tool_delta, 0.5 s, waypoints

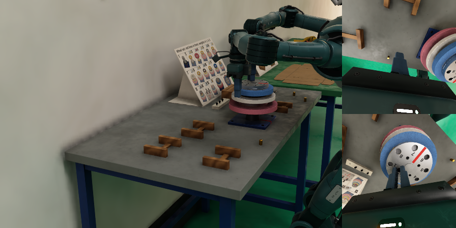R 323 435 1780, -1 100 0, 31 0 -95, 9. L 238 447 1579, 0 100 -1, 48 1 87, 0. Base. Camera 620, -1 31 95, 100 3 0

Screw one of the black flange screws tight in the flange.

R500500500501500610491 L500500500500500500501 B500500500
